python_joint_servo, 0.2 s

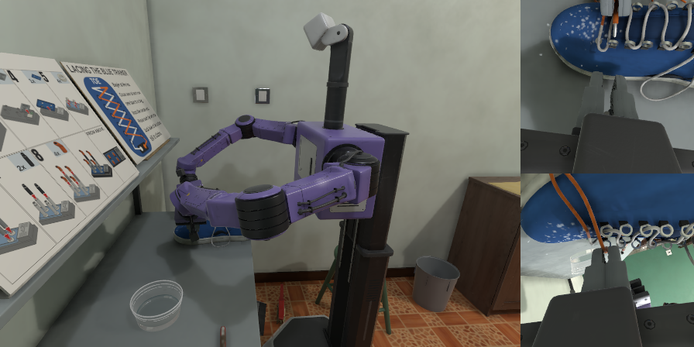R joints 98 41 59 84 -4 -66 114, 517 -89 101, -21 75 -63, -98 -13 17, 4. L joints 87 36 77 96 -57 -51 -27, 508 -4 87, 2 -62 -79, -100 -3 0, 12. Torso joints 740. Base. Camera 379 862 567, -11 -94 -31, -99 10 2
right.servo_j([1.705, 0.709, 1.025, 1.464, -0.073, -1.155, 1.989])
right.gripper.move(0.004)
left.servo_j([1.521, 0.628, 1.345, 1.679, -0.988, -0.883, -0.465])
left.gripper.move(0.012)
torso.move(0.740)
base.move(0.000, 0.000, 0.000)

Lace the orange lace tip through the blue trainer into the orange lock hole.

right.servo_j([1.694, 0.700, 1.023, 1.460, -0.077, -1.141, 1.978])
right.gripper.move(0.000)
left.servo_j([1.554, 0.604, 1.316, 1.684, -1.017, -0.887, -0.395])
